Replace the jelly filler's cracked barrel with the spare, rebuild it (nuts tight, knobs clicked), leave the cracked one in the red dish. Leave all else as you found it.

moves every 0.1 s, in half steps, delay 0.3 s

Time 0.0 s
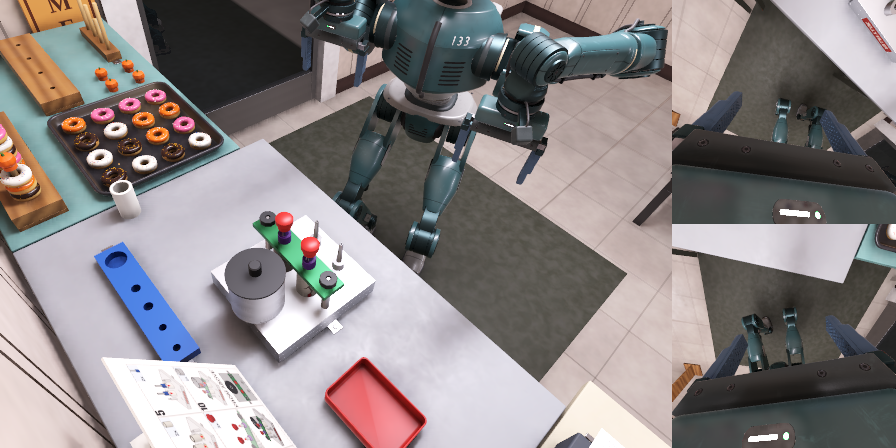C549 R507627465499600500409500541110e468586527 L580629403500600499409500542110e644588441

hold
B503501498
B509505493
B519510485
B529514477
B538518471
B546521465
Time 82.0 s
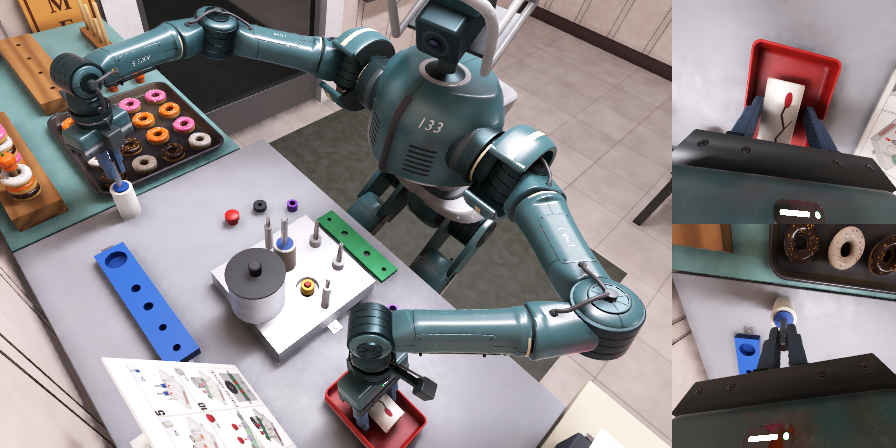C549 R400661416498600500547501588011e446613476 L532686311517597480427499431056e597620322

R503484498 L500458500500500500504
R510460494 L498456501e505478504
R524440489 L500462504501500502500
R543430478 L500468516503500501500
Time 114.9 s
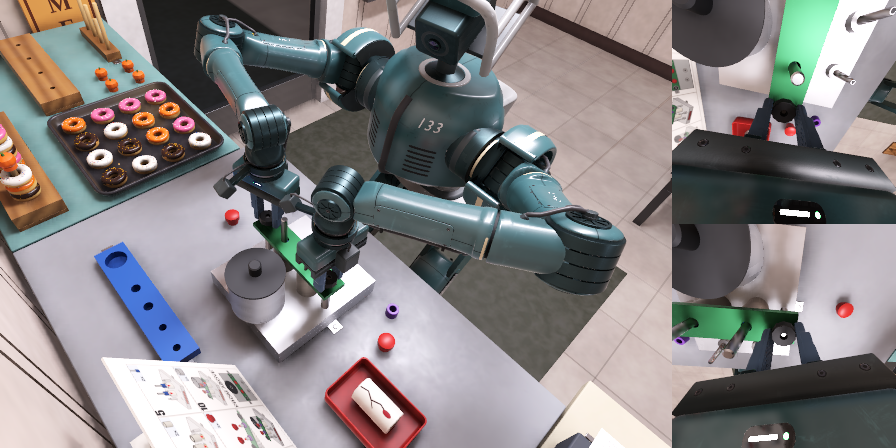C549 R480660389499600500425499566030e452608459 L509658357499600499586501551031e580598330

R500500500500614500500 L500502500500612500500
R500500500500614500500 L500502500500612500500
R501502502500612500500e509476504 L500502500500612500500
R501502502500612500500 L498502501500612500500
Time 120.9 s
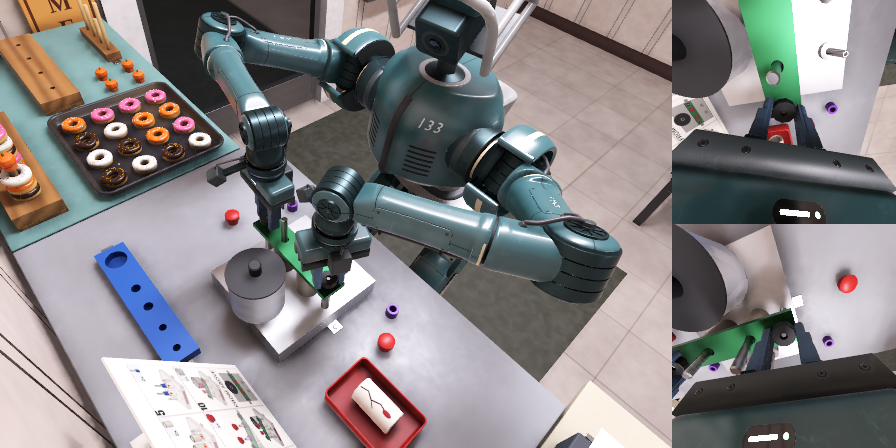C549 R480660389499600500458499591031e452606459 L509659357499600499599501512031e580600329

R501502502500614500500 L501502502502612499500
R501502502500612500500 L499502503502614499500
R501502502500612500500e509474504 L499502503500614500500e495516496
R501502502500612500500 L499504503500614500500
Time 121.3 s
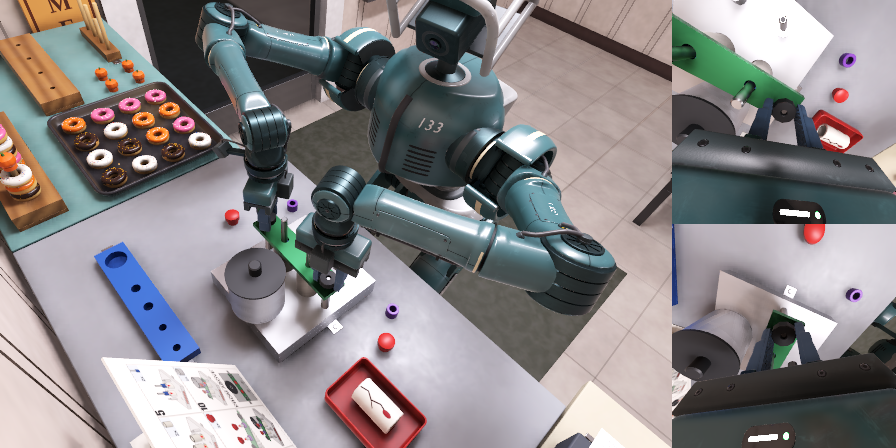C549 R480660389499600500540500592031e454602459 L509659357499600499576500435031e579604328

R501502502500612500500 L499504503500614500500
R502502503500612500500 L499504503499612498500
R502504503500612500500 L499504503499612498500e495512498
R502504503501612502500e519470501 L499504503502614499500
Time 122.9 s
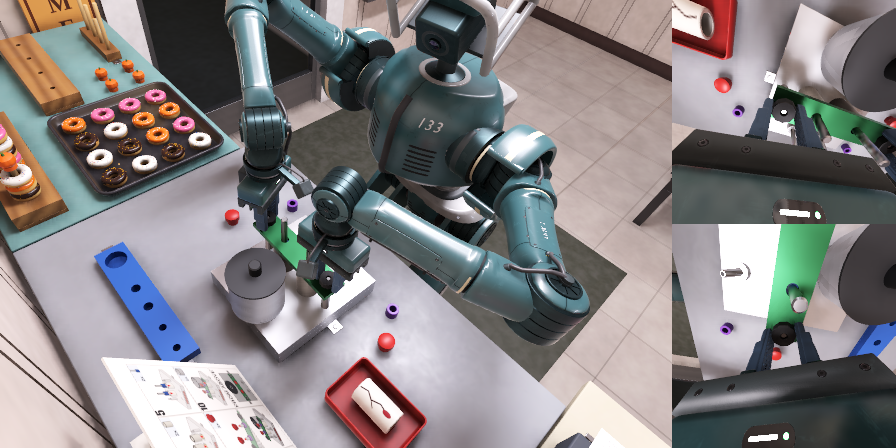C549 R479660389499600500443499418031e470579459 L509659356498600499439500579031e577617324

L499506503499524498500
hold
hold
R506506499501454497510 L499506503500456500510e499488503
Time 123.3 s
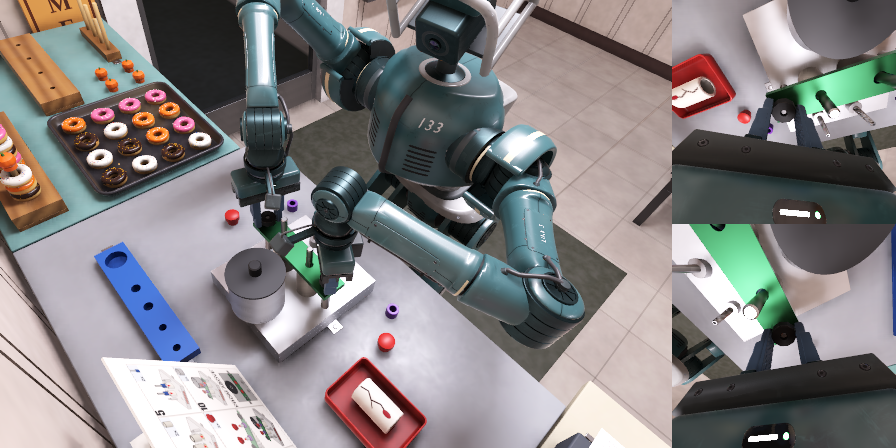C549 R479660389498600500410499456031e475575458 L509659356499600499485500599031e576618324

R506506499501408497507 L499504503500410500507
R504506500499388498500 L500500500499390498500
R500500500500386500500 L500500500500388500500
R500498500500388500500 L500500500500388500500
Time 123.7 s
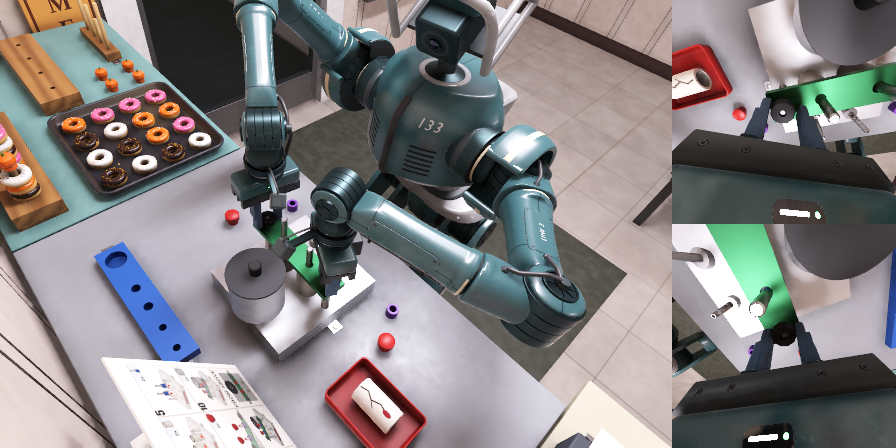C549 R480661389499600500429500430038e471578458 L509659357499600499455500589038e577617325

R500500500500390500500e474526503 L502500499500390500500
R500500500500390500500 L500498500498390501500
R500500500500390500500 L500500500498388501500e502484503
R500500500499390498500 L500500500500388500500
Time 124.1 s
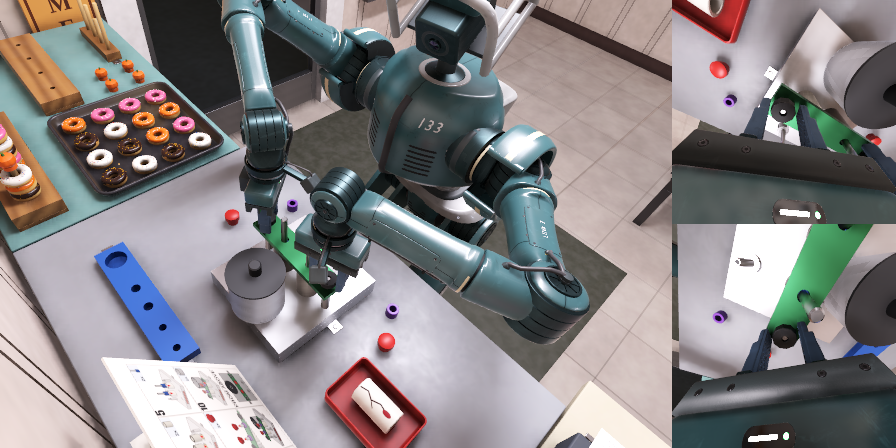C549 R480661389499600500504500400038e464585459 L509659357499600500404499527038e577615325

R500500500500390500500 L500500500500390500500
R500500500500390500500e484524500 L500500500500390500500e505482504
R500500500500388500500 L500500500500388500500
R498498501500388500500 L500498500500388500500
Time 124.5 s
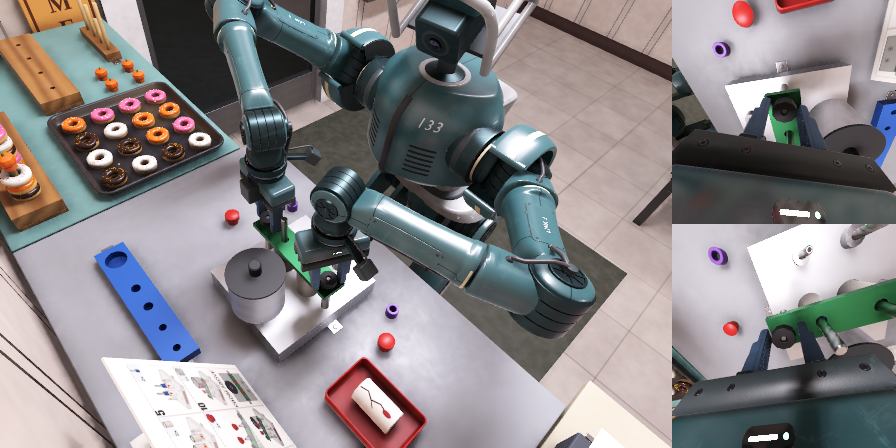C549 R480661389499600500576501435038e459591460 L509659357499600499415499448038e577612325

R498500501500390500500e488522500 L500500500498390501500
R500500500500390500500 L500500500498390501500
R502500499500390500500 L500500500500390500500
R500500500502390499500 L500500500500390500500e503480505
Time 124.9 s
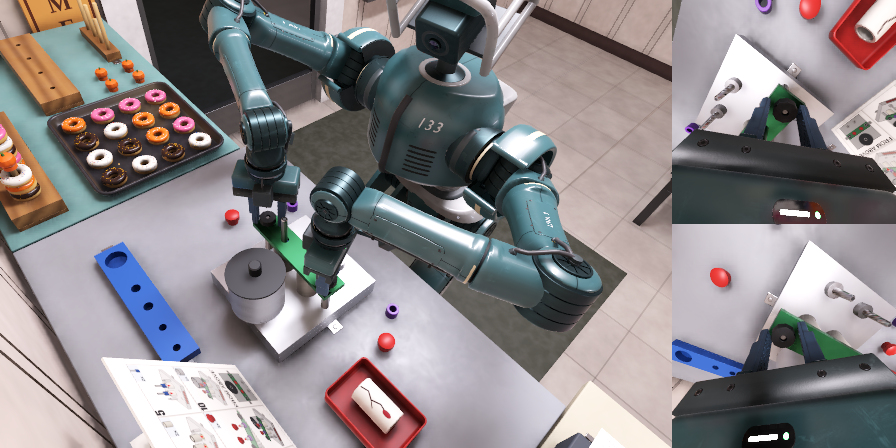C549 R480661389499600500599501511038e456596460 L509659357499600499480499402038e578609326

R500500500502390499500 L500500500500390500500
R500500500500390500500e493518499 L500498500498388501500
R498500501500388500500 L500500500500388500500
R500500500500388500500 L500500500500390500500
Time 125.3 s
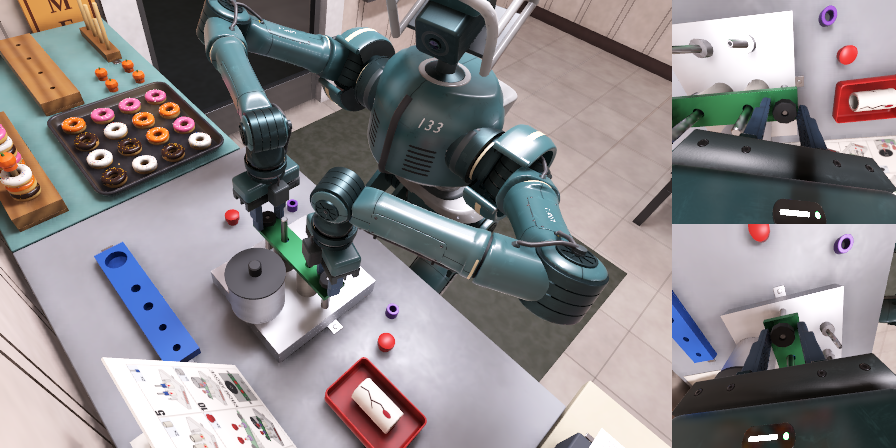C549 R480661389499600501560500580038e454602459 L509659357499600499558500418038e579605327

R500500500500390500500 L500500500500390500500e502478508
R500500500500390500500 L500500500500390500500
R500500500500396500500e496512497 L502498499500396500500
R500500500502434499500 L500500500500432500500
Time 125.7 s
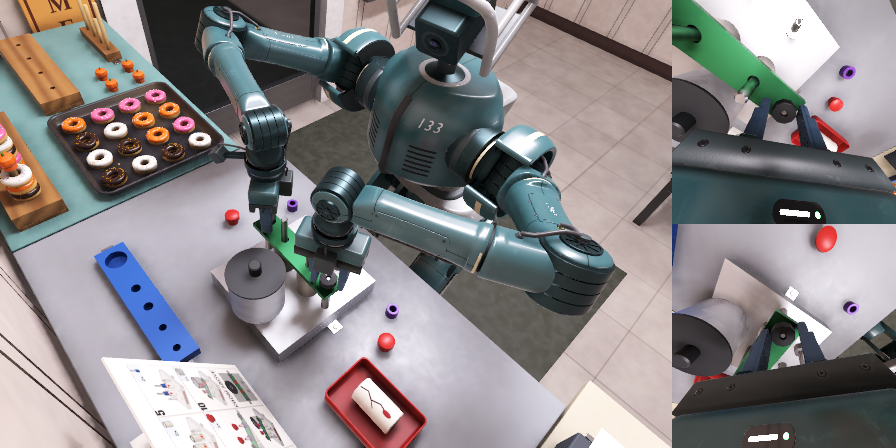C549 R480661389499600500482500598038e452606459 L509659357499600500599501487038e579602329

R500500500500482500483 L500500500500482500483
R500500500500540500500 L500500500500540500500
R500500500500584500500 L500500500500584500500
R500500500500606500500 L500500500500604500500
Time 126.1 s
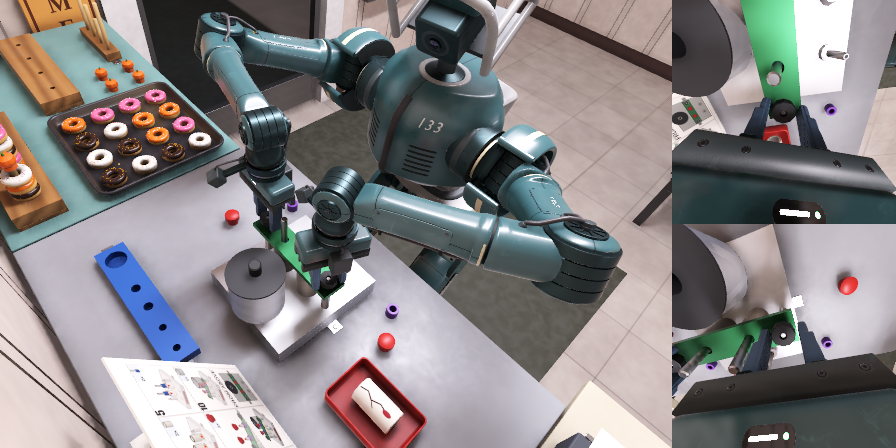C549 R480661389499600500438499578035e452608459 L509659357499600500594501535035e580599330

R498500501500610500500e508478502 L500502500500608500500e497514495
R498500501500610500500 L500502500500610500500
R498500501500610500500 L500502500500610500500
R499502503500610500500 L500502500500608500500
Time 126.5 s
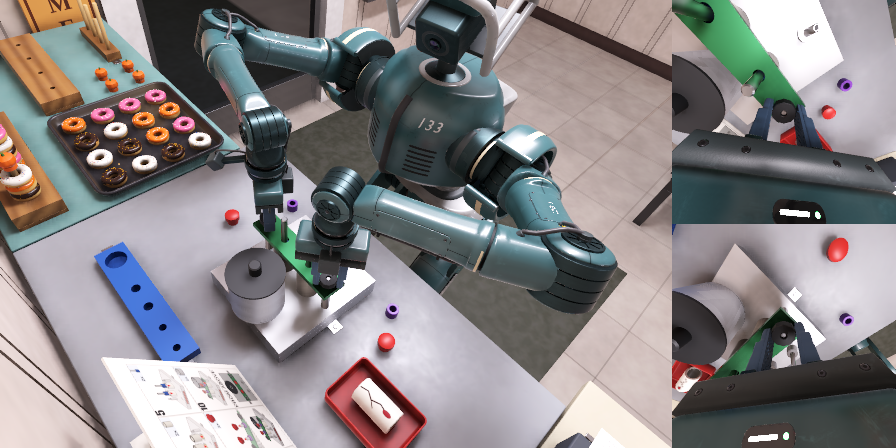C549 R480661389499600500502500600031e453605459 L509659357499600500594501467030e579603328

R499502503500608500500e509476504 L498502501500608500500
R499502503500608500500 L498502501500608500500
R500502504500610500500 L498502501500608500500e496510497
R500502504500610500500 L498502501500608500500
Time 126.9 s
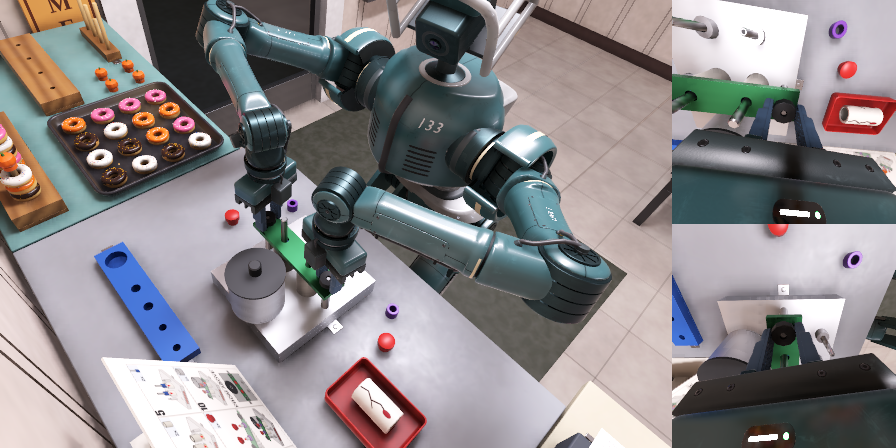C549 R480661389499600500573501568031e454600459 L509659357499600499541500409030e579607327

R502502503500610500500 L499502503500608500500
R503502505502610499500e516472500 L497502504500610500500
R503504505502608499500 L497504504500610500500
R505504504502608499500 L497504504500608500500
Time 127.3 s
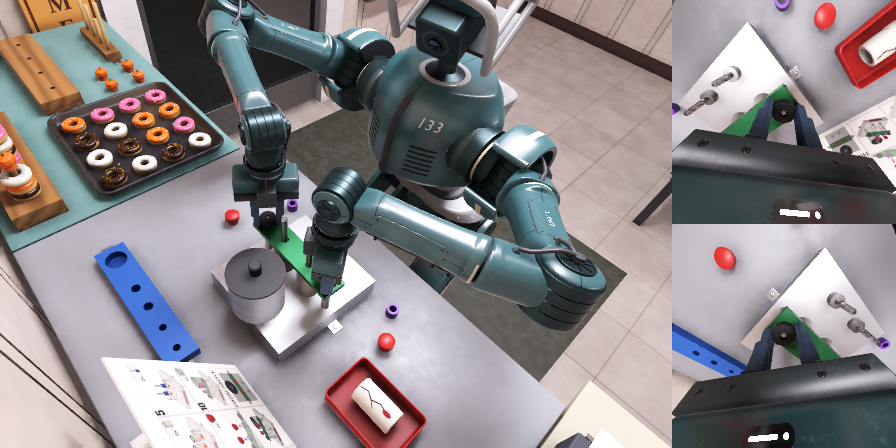C549 R479661389499600500600501494031e456596460 L509659356499600499464499407030e579610326

R505504504502610499500 L497504504500608500500e495512498
R505504504502610499500 L498504505502610499500
R506504503502608499500 L498504505502610499500
R506504503500608500500 L498504505502608499500e495512498
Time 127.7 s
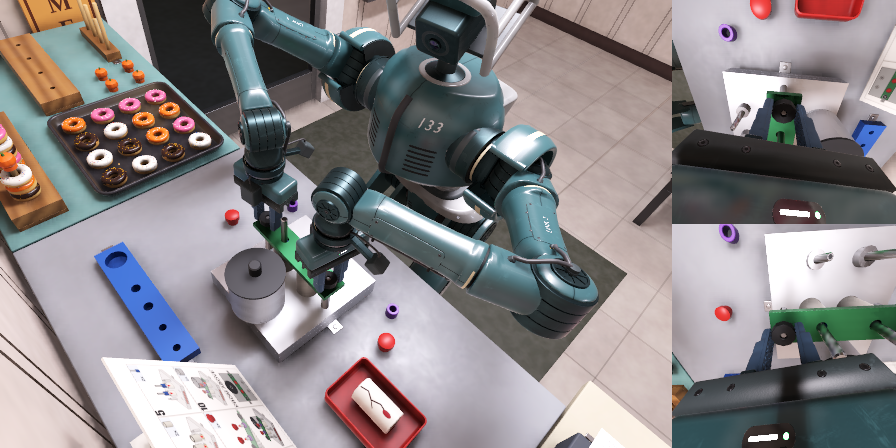C549 R479661389499600500565501424031e460590460 L509659356499600499408499461030e578613325

R506506503500604500500 L498504505501604497500
R507506501502580499500e525474495 L500504504501580497500
R507506501501552497500 L500504504501552497500
R507506501499526498500 L500504504500528500500
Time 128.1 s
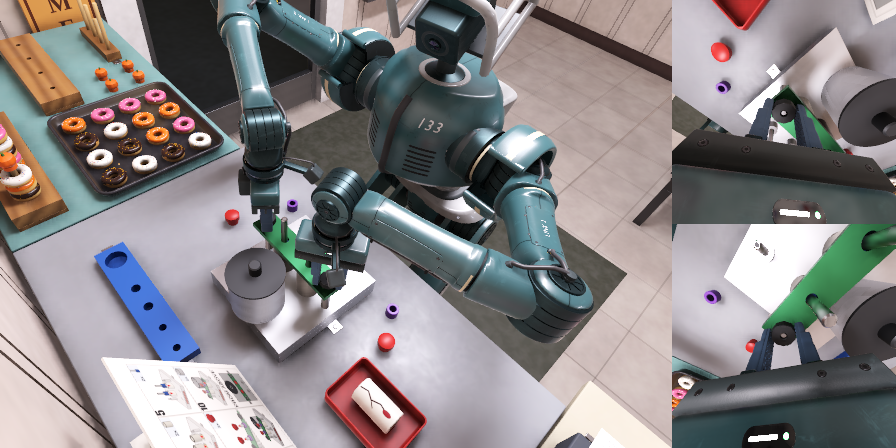C549 R479661389498600500492500400031e464584460 L509659356499600499407499538030e577615325

R507506501499510498500
hold
hold
R507506501501522497500
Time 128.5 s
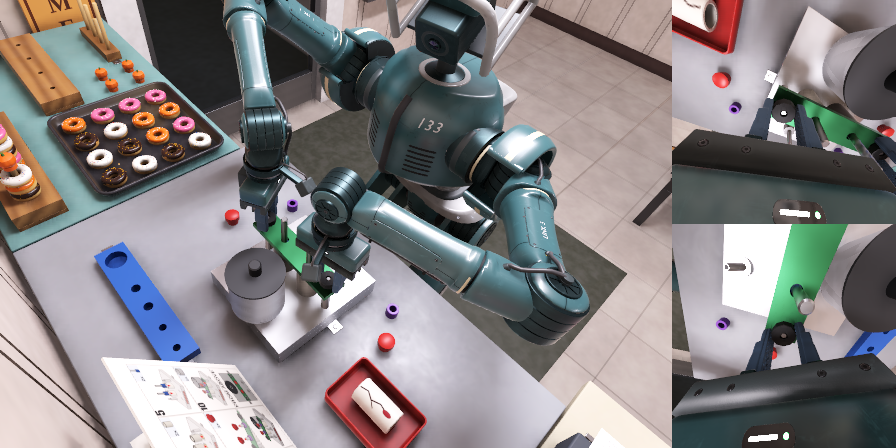C549 R479661389498600500469499405031e467582459 L509659356499600499419499558030e577616325

R507506501501540497500
R504506500502540499500
R503506501502530499500
hold
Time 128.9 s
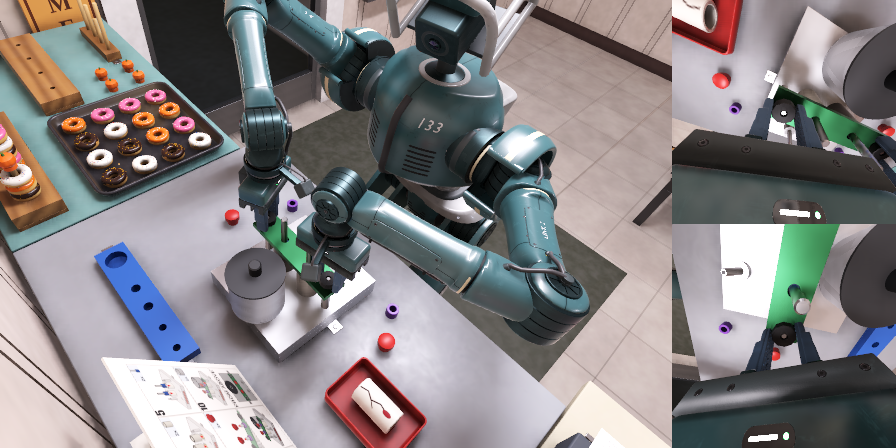C549 R479661389498600500456499410031e468581459 L509659356498600499419499558030e577616325

hold
hold
R500500500500500500500 L500500500500500500500
hold
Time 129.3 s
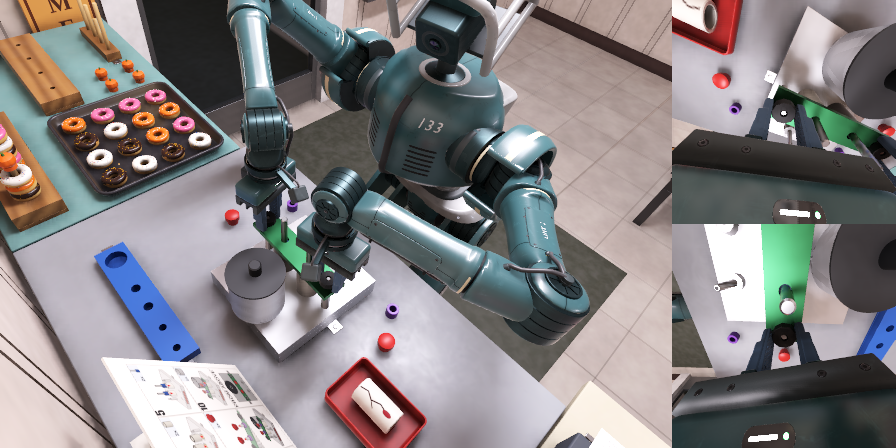C549 R479661389498600500446499416030e469580459 L509659356498600499419499558030e577616325

hold
hold
R500500500500500500514 L500500500500500500514
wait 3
R500494500 L500494500
R501480502502502499500 L499482503502502499500
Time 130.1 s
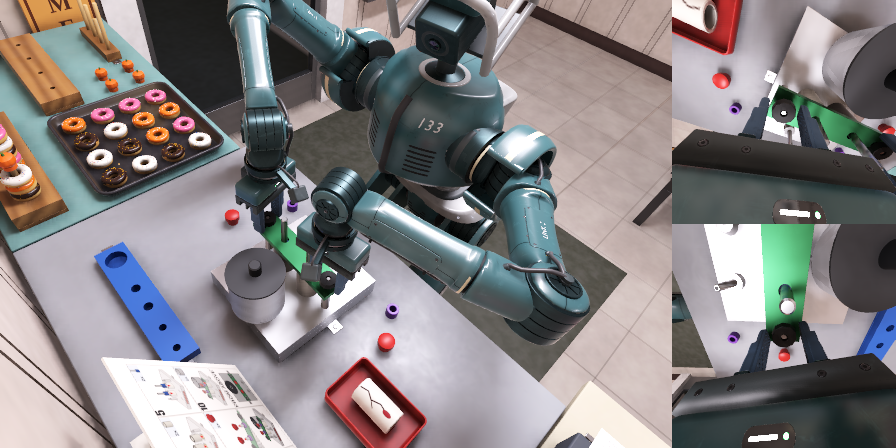C549 R479661389498600500446499416044e469580459 L509659356498600499419499558044e577616325

R505468509502500499496 L505468504502504499496
R508462523500492500500 L519462505499506498500
R512468546500482500500 L541468504499506498500
R517486571500476500500 L565486505500508500500
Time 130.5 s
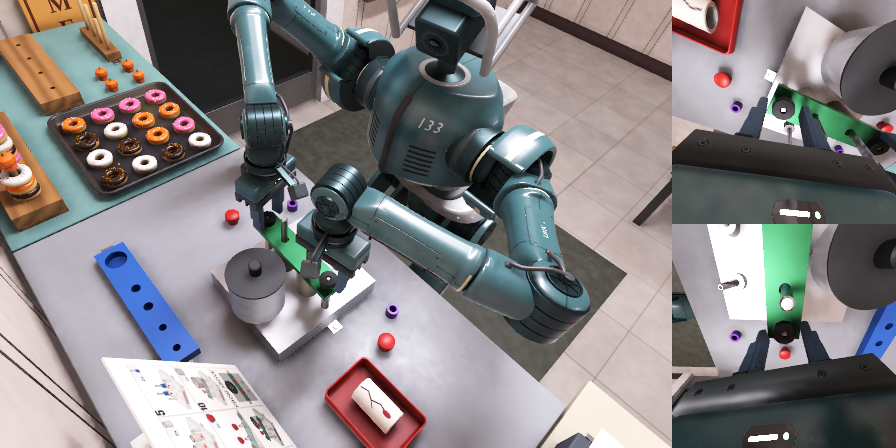C549 R480657390499600500446500416041e470579460 L509655357499600500420499560040e577615325

R521510587500474500500 L581510505500510500500
R523528590500472500500 L586530506502512499500
R521544587502472499500 L584546506502512499500
R518556577502472499500 L574560504502512499500
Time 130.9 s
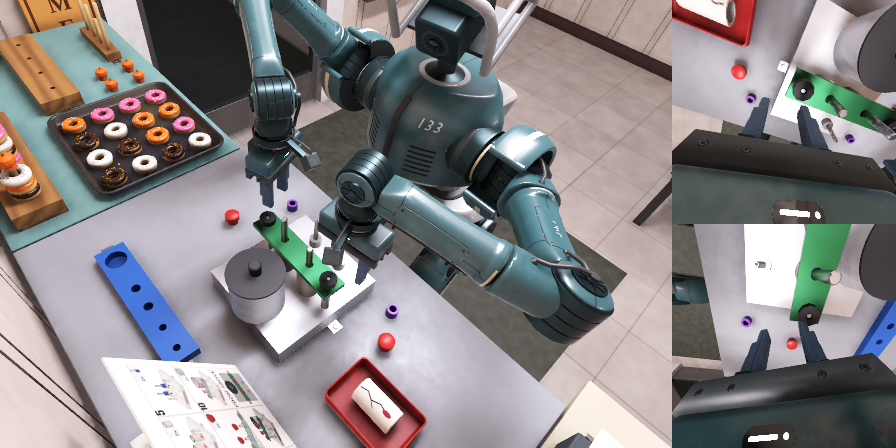C549 R484654403499600500460499409040e468576473 L522652357499600499423500564040e587615323

R515566567500472500500 L562570504502512499500
R513576555500474500500 L548576503500510500500e557530503
R510576538503476501500 L531574503500510500500
R505560518502482499500 L516556500
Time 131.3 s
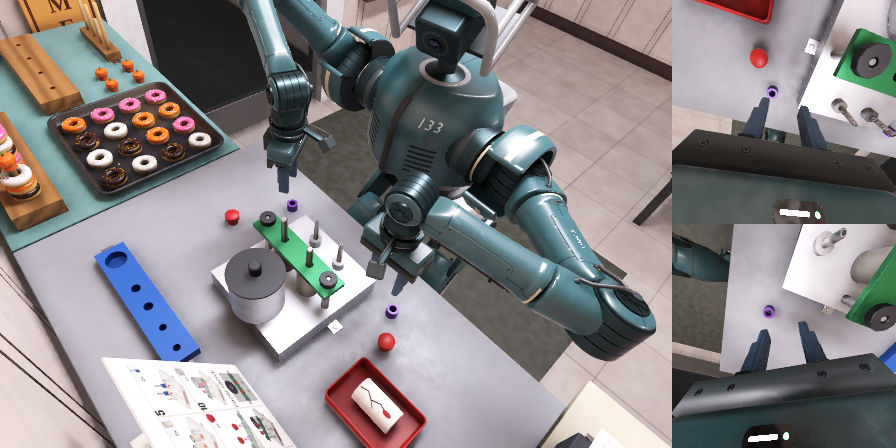C549 R488665420499600499480499402040e463579484 L538665358499600500430499571040e603622322

R501538506500490500500 L506536499499504498500
R499516503500496500500e501498490
Re504494495
L500500500
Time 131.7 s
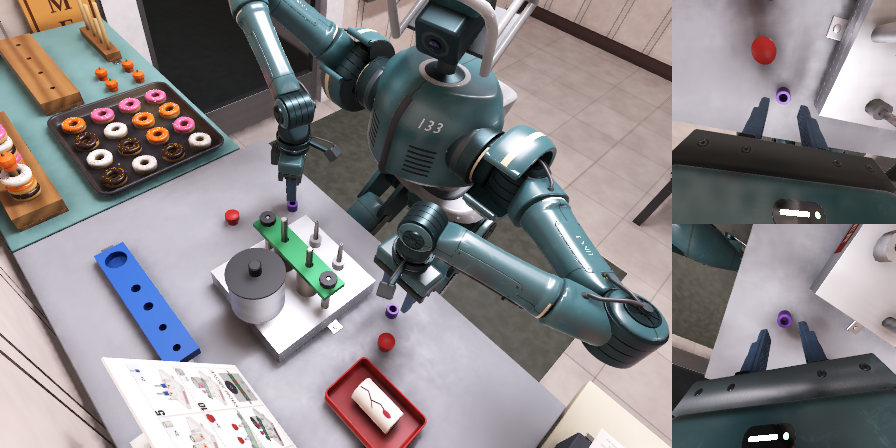C549 R490678425499600500493500400040e460584482 L542677358499600499433500574040e609627322

hold
R499504498
R501516497e484520493
R500530496e478534485
R499542498e478534478
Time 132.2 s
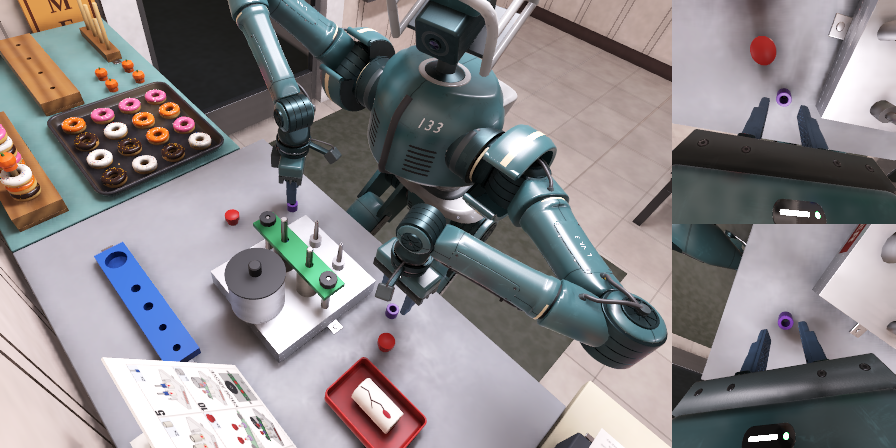C549 R489678426499600500494500400040e460583481 L542677358499600499434500575040e608627322

R499544498e479534480
R500534500e482530485
R500520500e487522493
R500508500e495510498
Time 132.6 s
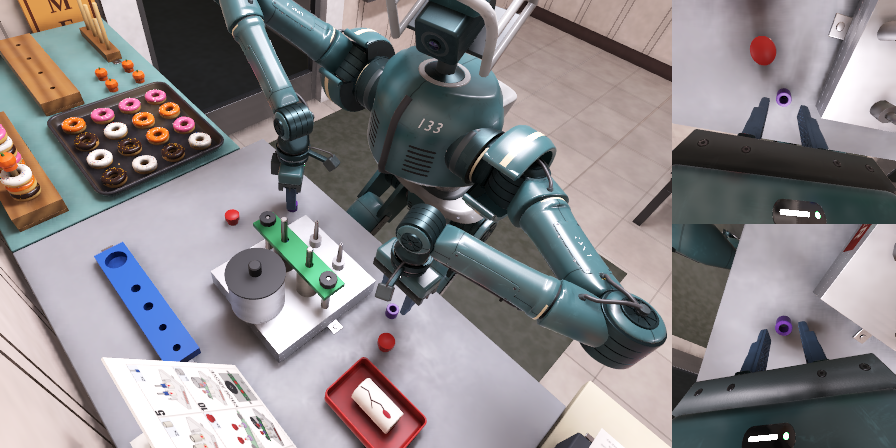C549 R489685425499600500494500400040e455590477 L542677358499600499434500575040e608627322

Re498504501
R500500500500500500460
hold
hold
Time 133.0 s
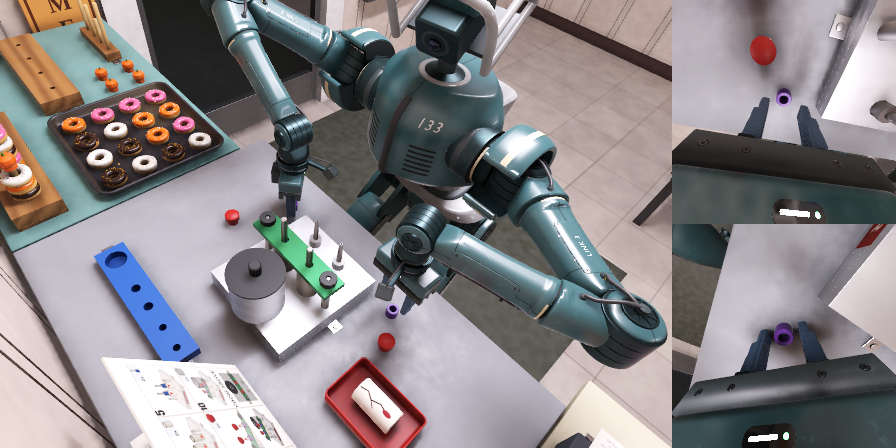C549 R489690425499600500494500400040e454593476 L542677358499600499434500575040e608627322

hold
R500498500
R499486498
R500466496
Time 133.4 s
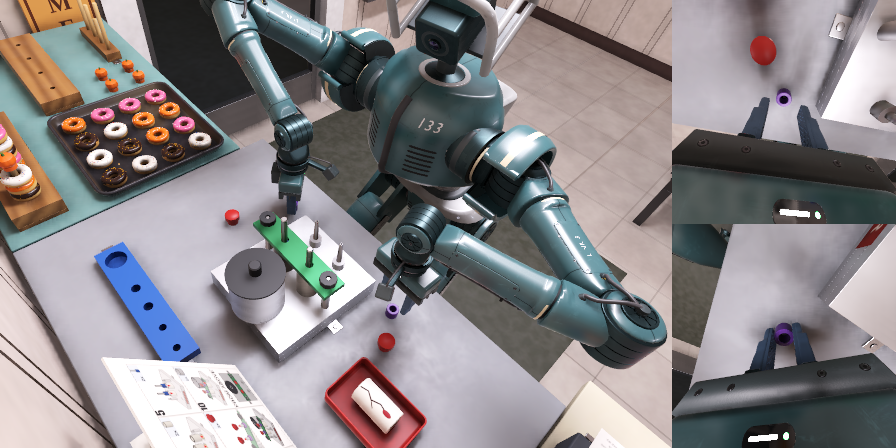C549 R489689425499600500494500400024e454593476 L542677358499600499434500575040e608627322

R499442482
R499422466
R500412452
R500412443
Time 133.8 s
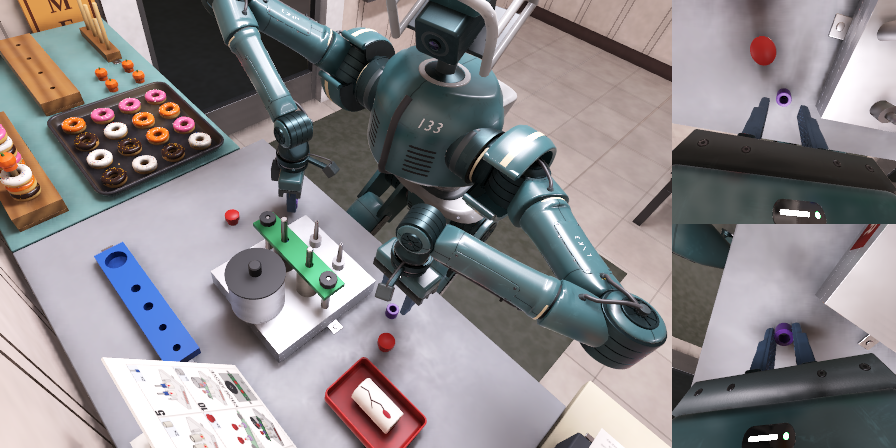C549 R489684424499600500494500400023e455591479 L542677358499600499434500575040e608627322

R500416438
R499420434
R500422431
R499422429e530476456
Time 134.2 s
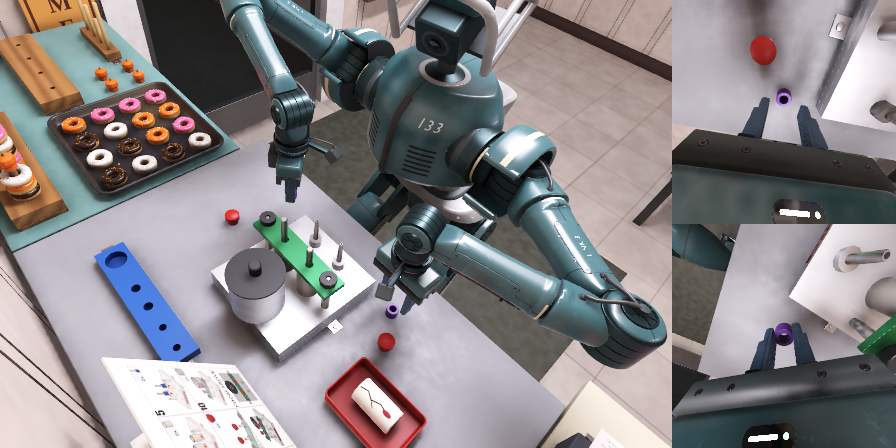C549 R489666413499600501494500400023e459585476 L542677358499600499434500575040e608627322

R500424427
R500428427498498501500
R499436425
R497444426
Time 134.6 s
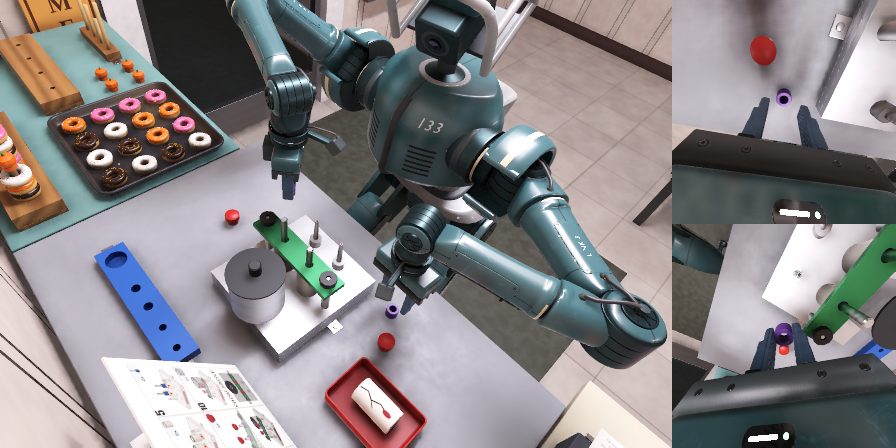C549 R488648398499600501493501400023e465580466 L542677358499600499434500575040e608627322

R499466441
R500494463
R498504485
hold
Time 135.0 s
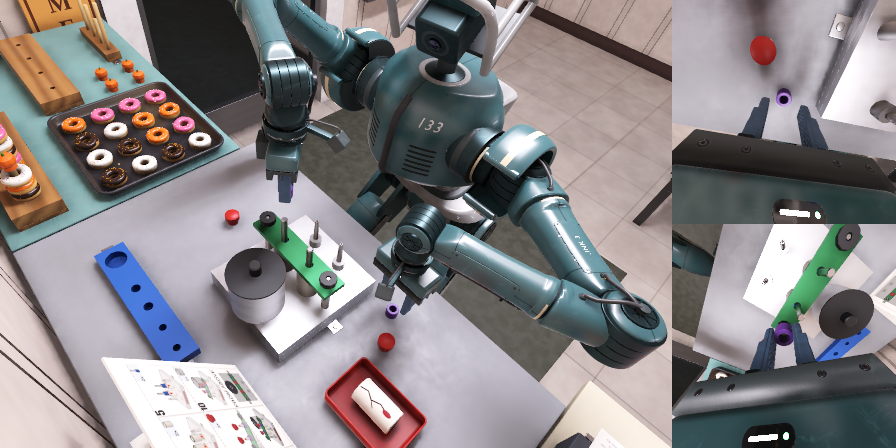C549 R488635382499600500494500400023e472580454 L542677358499600499434500575040e608627322

R500500500
hold
R500502500
R497512499 L500502500
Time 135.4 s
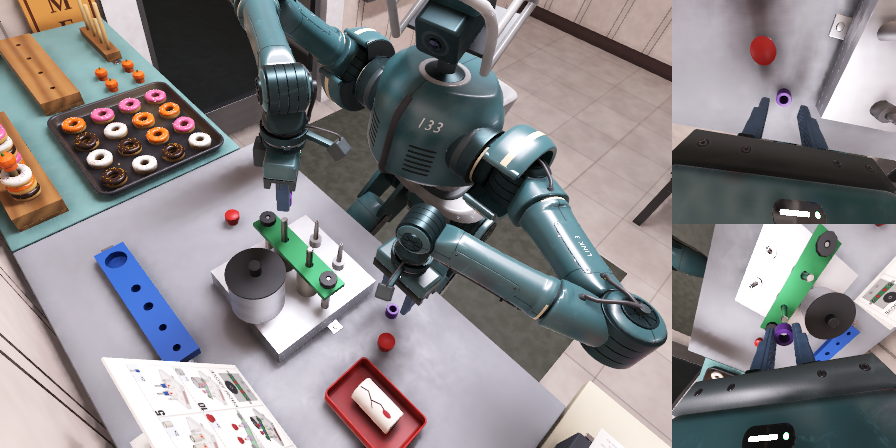C549 R488635379499600500494500400023e472580453 L542677358499600499434500575040e608627322

R497524499 L500506500
R497534499 L500514500
R499538498 L501520502
R500536500 L503524501
R500532500 L502528499
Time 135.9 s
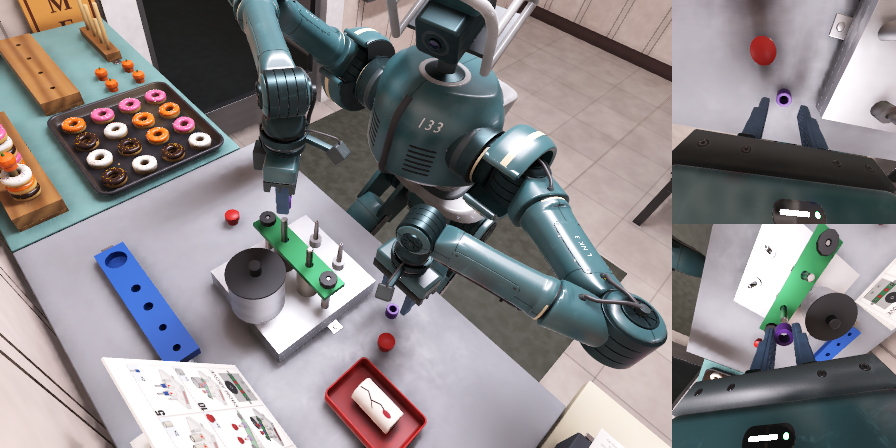C549 R488639379498600500494500400023e471582452 L542678358499600499434500575040e608628322

R500538500 L502528499
R500546500 L500524500
R500552500 L500518500
R500552500 L500514500
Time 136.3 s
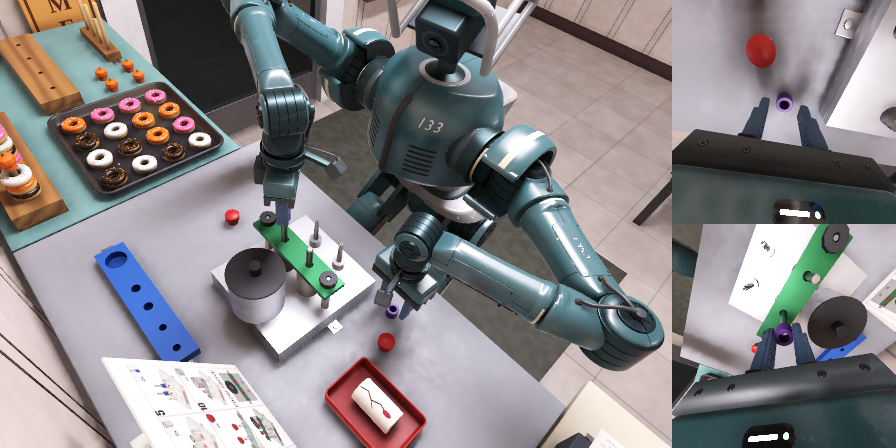C549 R488647379498600500494500400023e469584451 L543684358499600499434500575040e609630322

R500542500 L500510500
R500528500 L500508500
R502516499
hold
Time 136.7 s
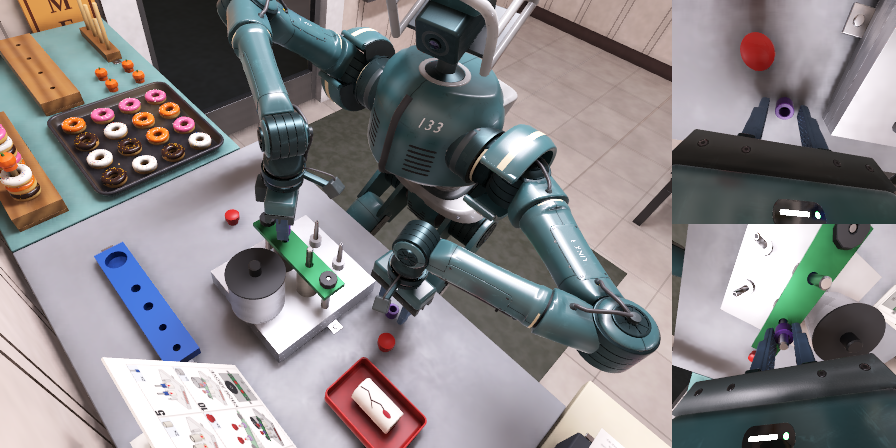C549 R488658379499600500494500400023e467588450 L543688358499600499434500575040e609631322

hold
R498498501500502500515 L500500500501500502460
hold
hold
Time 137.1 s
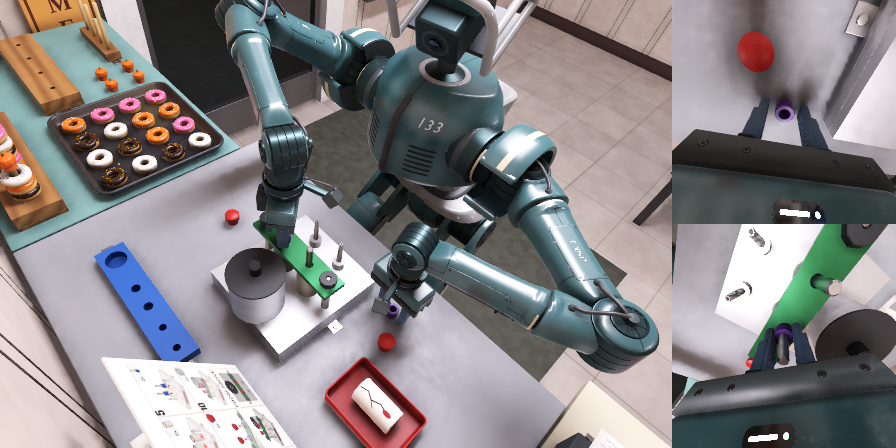C549 R488661379498600500495500400023e467588449 L543688358499600499434500575040e609632322

hold
hold
hold
R500492500 L500494500
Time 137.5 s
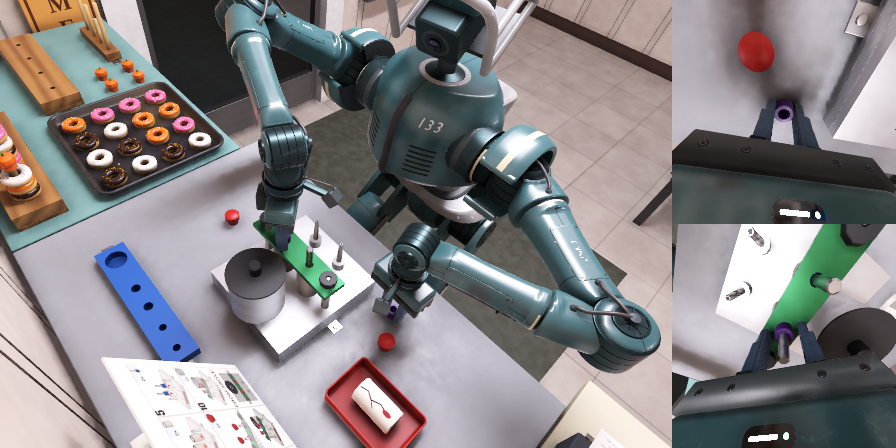C549 R488660379498600500494500400038e467588449 L543688358499600499434500575023e609632322

R500470500 L500482500
R498444501500498500510 L494466501
R494416506 L481446504
R484404516 L469430506
R471410535e503468546 L458424507499500498500e447460495
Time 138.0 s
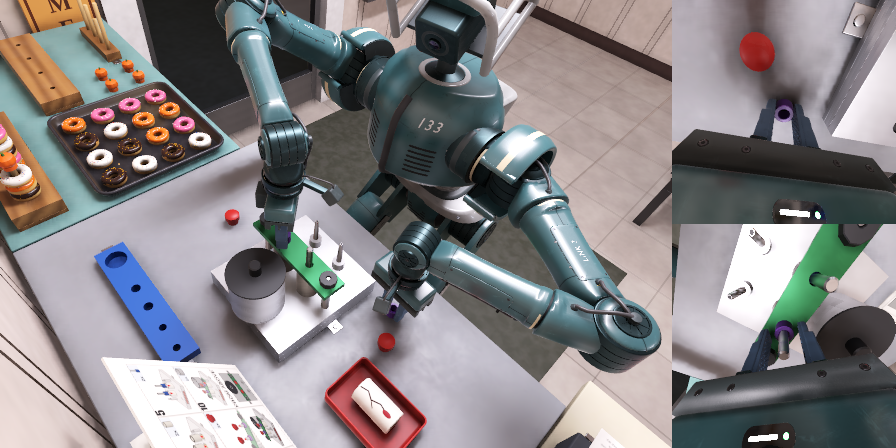C549 R488656379498600500494500400038e468586450 L543686358499600499434500575023e609630322

R455434551 L452426509
R439468567 L448428509
R431504573 L445430508
R433536572 L443432509
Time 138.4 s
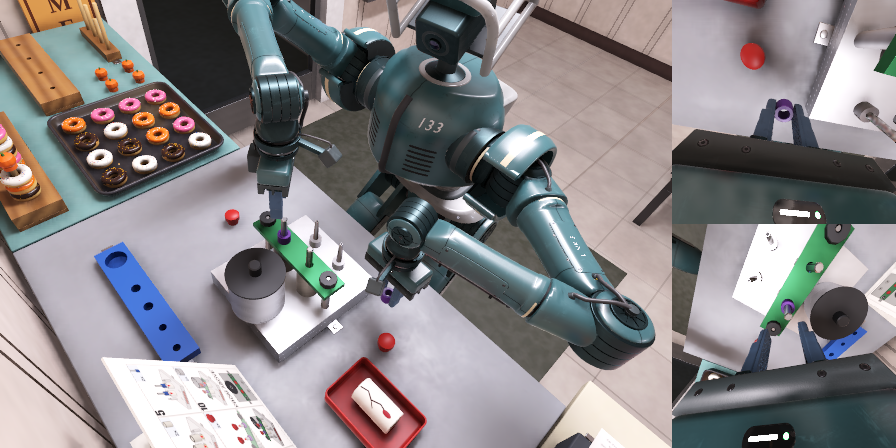C549 R483637384498600500494500400048e468580460 L535671360499600499434500575023e598623321

R438558565 L441434510
R446574558 L440436511e441458517
R452584550 L440436511e441456522
R459592541 L437438510e447446528
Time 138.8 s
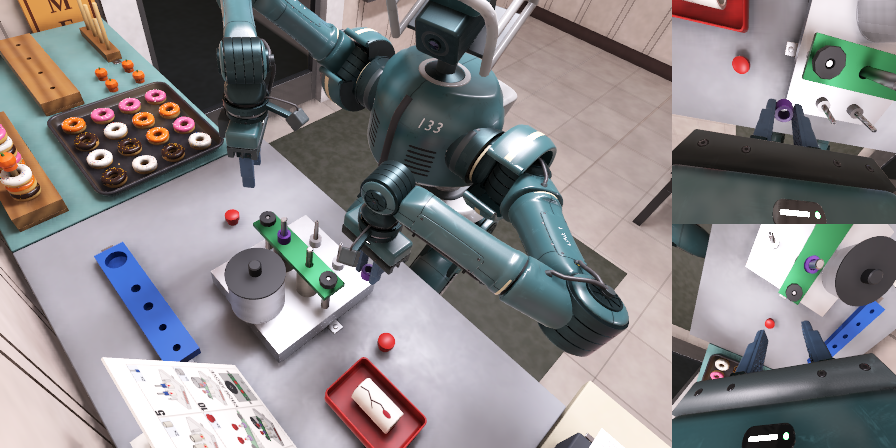C549 R469640400499600500494500400048e459585476 L524656362499600499434500575023e585615323

R468598532500502500500 L437444510e450444533
R477604524 L437454510e451458532
R484596516 L448468509e458470528
R492572509 L466490505e479478519
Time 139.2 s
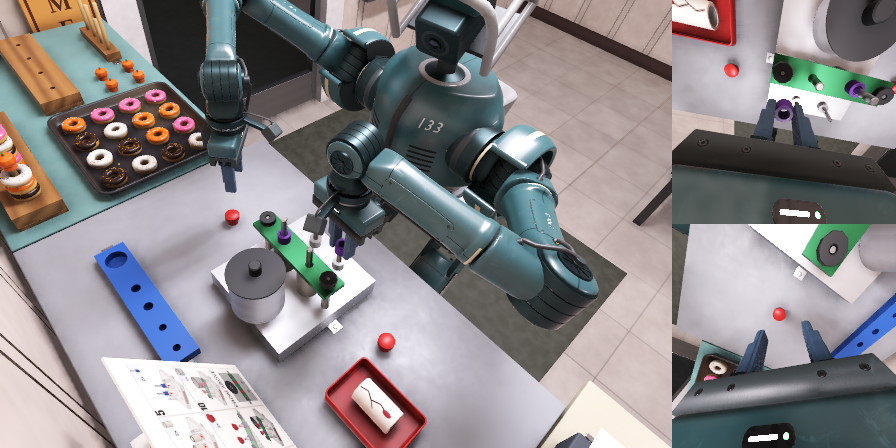C549 R460658410499600500494500400048e453593484 L511642365500600500434500575023e573604329

R499544503 L483506503e493488508
R500520500
hold
hold
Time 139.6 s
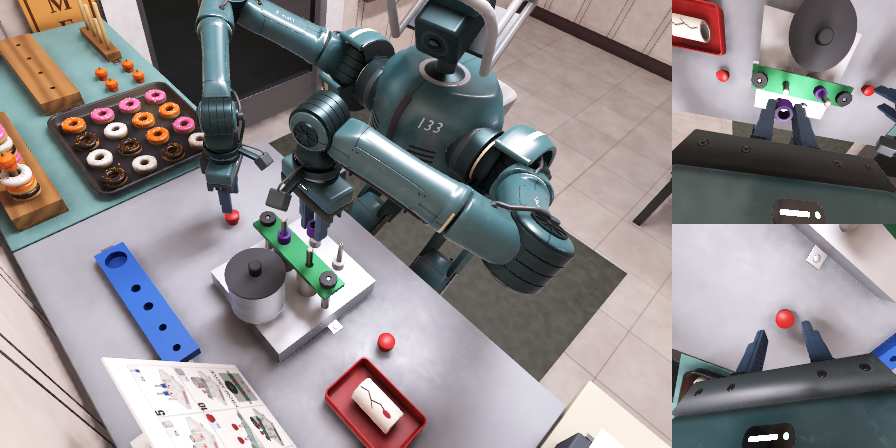C549 R457677414499600500494500400048e450600485 L501637367500600500434500575023e567599334

hold
R499502498 L502512499
R499506498 L501524497
R499514498 L501534497
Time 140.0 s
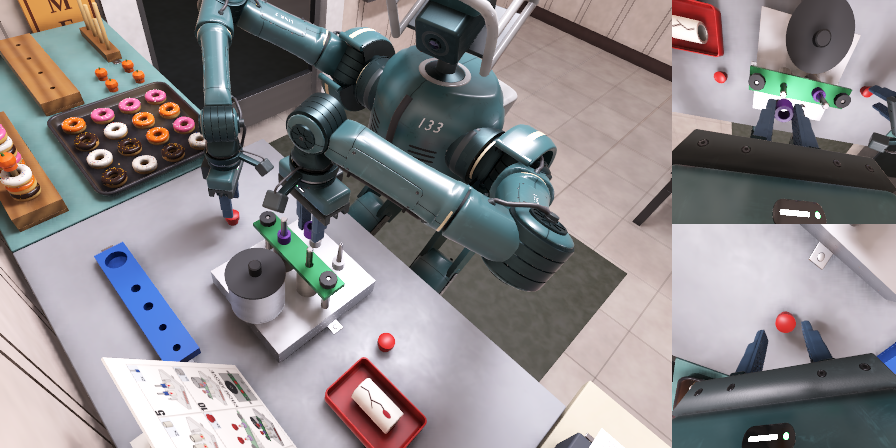C549 R457678413499600500494500400048e450600484 L501637367499600500434500575023e567599334

R499520498 L499536498
R499526498 L500534500
R499530498 L500530500
R499528498 L500534500
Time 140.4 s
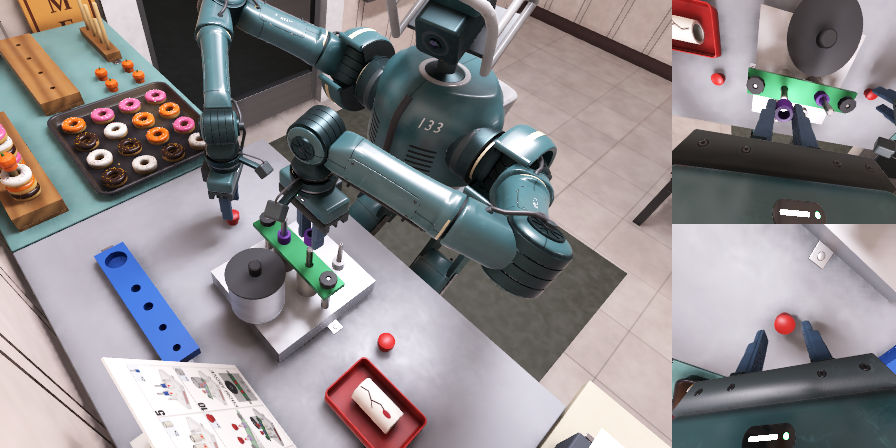C549 R457681413499600500494500400048e449601483 L501644366499600500434500575023e567602332

R500522500 L501540502
R500516500e501500493 L501544502
R500512500 L501542502
R500508500 L501534502
